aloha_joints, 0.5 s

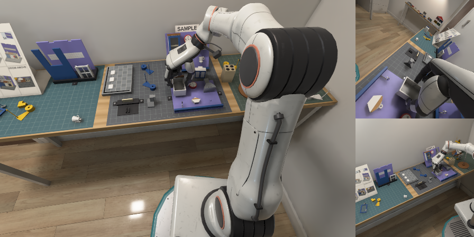R joints -8 22 90 11 90 -133, 567 206 53, -1 0 -100, -22 98 0, 30, tips 22 31 176, 21 102 177, 9 64 89, -15 61 80, -31 59 72. Torso joints 327. Base. Camera 13 163 581, 56 5 -83, 9 -100 0
[-0.144, 0.383, 1.567, 0.201, 1.575, -2.326, 0.22, 0.022, 0.031, 0.176, 0.021, 0.102, 0.177, 0.009, 0.064, 0.089, -0.015, 0.061, 0.080, -0.031, 0.059, 0.072, 0.327, 0.000, 0.000, 0.000]

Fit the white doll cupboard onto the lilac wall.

[-0.144, 0.384, 1.575, 0.204, 1.562, -2.337, 0.11, 0.025, 0.061, 0.168, 0.025, 0.072, 0.170, 0.009, 0.063, 0.089, -0.015, 0.062, 0.079, -0.030, 0.059, 0.073, 0.327, 0.000, 0.000, 0.000]
